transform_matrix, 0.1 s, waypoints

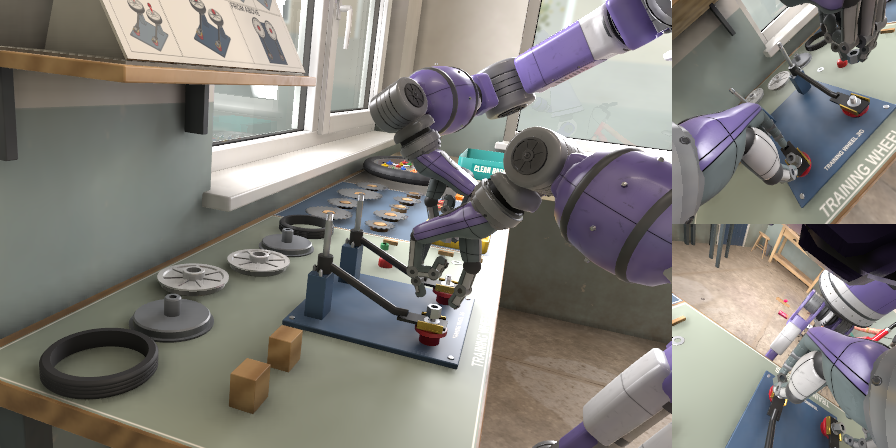R 312 -112 113, -1 0 -100, -100 -4 1, 4, tips 15 33 124, 16 59 126, 7 45 63, -10 42 56. L 295 74 80, 0 0 -100, -97 26 0, 20, tips 15 -22 124, 15 -70 125, 6 -44 75, -10 -40 66. Base. Camera 231 756 349, 29 -92 -27, -94 -33 10
right matrix: 0.037 -0.999 -0.008 0.312 -0.999 -0.037 -0.005 -0.112 0.005 0.008 -1.000 0.113; gripper: 0.004; thumb: 0.015 0.033 0.124; index: 0.016 0.059 0.126; middle: 0.007 0.045 0.063; ring: -0.010 0.042 0.056
left matrix: -0.262 -0.965 -0.004 0.295 -0.965 0.262 0.003 0.074 -0.002 0.005 -1.000 0.080; gripper: 0.020; thumb: 0.015 -0.022 0.124; index: 0.015 -0.070 0.125; middle: 0.006 -0.044 0.075; ring: -0.010 -0.040 0.066
base: 0.000 0.000 0.000

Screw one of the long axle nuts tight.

right matrix: 0.184 -0.983 -0.007 0.305 -0.983 -0.184 -0.006 -0.093 0.005 0.008 -1.000 0.093; gripper: 0.000; thumb: 0.017 0.050 0.118; index: 0.019 0.042 0.119
left matrix: -0.268 -0.963 -0.002 0.295 -0.963 0.268 0.006 0.075 -0.005 0.003 -1.000 0.080; gripper: 0.019; thumb: 0.015 -0.023 0.124; index: 0.015 -0.071 0.126
